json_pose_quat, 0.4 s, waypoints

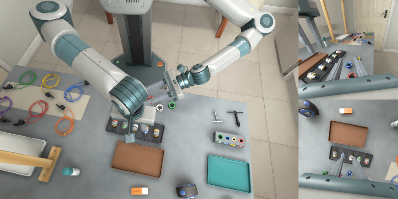R 712 121 107, -1 0 -100, -9 -100 1, 36. L 565 130 60, 32 -89 -32, -94 -34 1, 45. Camera 886 186 703, -44 -4 -90, -7 100 -1
{"right": {"position": [0.712, 0.121, 0.107], "rotation": [0.003, 0.999, -0.044, -0.004], "gripper": 0.036}, "left": {"position": [0.565, 0.130, 0.060], "rotation": [0.336, 0.667, -0.466, 0.475], "gripper": 0.045}}

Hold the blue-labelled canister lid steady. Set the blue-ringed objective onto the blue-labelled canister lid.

{"right": {"position": [0.713, 0.147, 0.064], "rotation": [-0.002, 0.999, -0.049, 0.000]}, "left": {"position": [0.565, 0.129, 0.052]}}
